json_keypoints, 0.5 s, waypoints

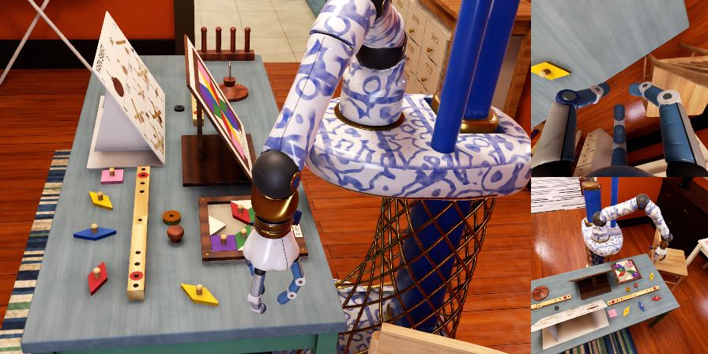R 327 452 82, 0 -1 -100, -45 89 -1, 32, tips 0 -24 147, 21 12 147, -21 12 146. Base. Camera 454 1241 834, -12 -84 -54, -99 11 4
{"arm": {"points": [326.8, 452.8, 202.2, 339.1, 428.6, 82.4, 315.4, 475.4, 82.0], "thumb": [0.0, -24.3, 146.8], "index": [20.8, 11.9, 146.5], "middle": [-21.3, 11.9, 146.4]}, "base": [0.0, 0.0, 0.000]}

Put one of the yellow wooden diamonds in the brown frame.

{"arm": {"points": [427.6, 368.2, 183.1, 445.8, 348.2, 63.3, 410.0, 386.5, 62.9], "thumb": [0.0, -24.3, 146.3], "index": [20.6, 11.9, 146.1], "middle": [-20.8, 12.0, 146.0]}, "base": [0.1, 0.0, 0.000]}
